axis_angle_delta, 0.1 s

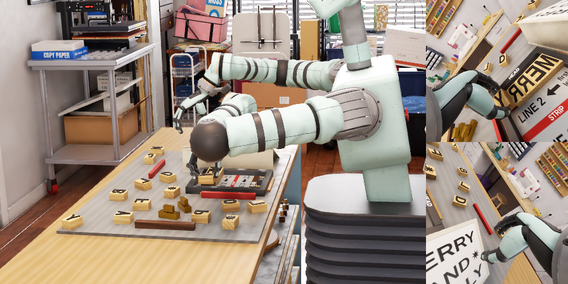R 539 -163 119, 0 0 -100, 94 34 0, 52, tips 13 7 104, 18 72 105, 3 72 106. L 451 54 54, -1 2 -100, -100 1 1, 35, tips 12 -13 104, 18 -61 105, 3 -61 105. Base. Camera 42 1784 617, 21 -94 -26, -98 -21 -3

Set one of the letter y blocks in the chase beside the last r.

right position: 0.0 0.0 0.0; rotation: -0.40 0.06 -0.91 0.1; gripper: 5.2; thumb: 0.0 0.0 0.0; index: 0.0 0.0 0.0; middle: 0.0 -0.1 0.0
left position: 0.0 -0.2 -0.3; rotation: -0.71 -0.70 -0.12 0.1; gripper: 2.1; thumb: 0.0 -1.2 -0.2; index: 0.0 0.7 -0.1; middle: 0.0 0.6 -0.2
